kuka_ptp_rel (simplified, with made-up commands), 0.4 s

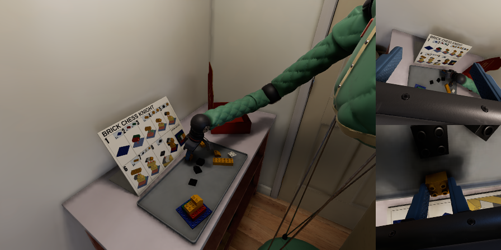R joints 38 22 -73 100 -154 84 66, 661 54 847, 31 2 -95, -7 100 0, 30. L joints 6 65 32 123 -88 84 28, 607 542 1471, 65 -41 -64, -16 -89 42, 110. Torso joints 914. Camera 264 652 1437, 48 -72 -50, -85 -53 -4

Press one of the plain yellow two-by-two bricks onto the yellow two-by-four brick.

R: PTP_REL {A1 1.43, A2 -1.35, A3 -0.50, A4 3.71, A5 1.15, A6 3.80, A7 -0.86}
R: GRIP(20.1)
L: PTP_REL {A1 -0.07, A2 -0.09, A3 0.17, A4 0.01, A5 0.01, A6 0.09, A7 -0.05}
